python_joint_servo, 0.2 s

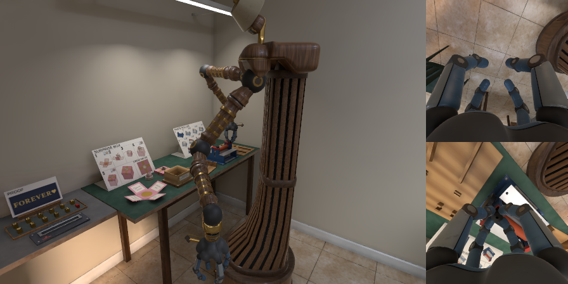R joints 39 98 146 116 -66 -37 143, 203 -648 157, 0 -1 -100, 59 81 -1, 19, tips 0 -19 179, 19 -1 179, 0 20 179, -20 -1 179. L joints 15 41 101 81 -42 -76 13, 257 738 -2, 0 0 -100, 52 -86 0, 59, tips 0 40 179, 39 0 179, 0 -39 179, -39 0 179. Torso joints 575. Base. Camera 190 1549 826, 8 -95 -30, -100 -8 0
right.servo_j([0.683, 1.709, 2.554, 2.027, -1.150, -0.641, 2.490])
right.gripper.move(0.019)
right.move_thumb(0.000, -0.019, 0.179)
right.move_index(0.019, -0.001, 0.179)
right.move_middle(0.000, 0.020, 0.179)
right.move_ring(-0.020, -0.001, 0.179)
left.servo_j([0.269, 0.722, 1.769, 1.413, -0.733, -1.325, 0.229])
left.gripper.move(0.059)
left.move_thumb(0.000, 0.040, 0.179)
left.move_index(0.039, 0.000, 0.179)
left.move_middle(0.000, -0.039, 0.179)
left.move_ring(-0.039, 0.000, 0.179)
torso.move(0.575)
base.move(0.000, 0.000, 0.000)

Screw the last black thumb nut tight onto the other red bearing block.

right.servo_j([0.685, 1.705, 2.558, 2.023, -1.153, -0.642, 2.491])
right.move_thumb(0.000, -0.020, 0.179)
right.move_index(0.020, -0.001, 0.179)
right.move_middle(-0.001, 0.021, 0.179)
right.move_ring(-0.021, -0.001, 0.179)
left.move_thumb(0.000, 0.040, 0.178)
left.move_index(0.040, 0.000, 0.178)
left.move_middle(0.000, -0.039, 0.178)
left.move_ring(-0.040, 0.000, 0.178)
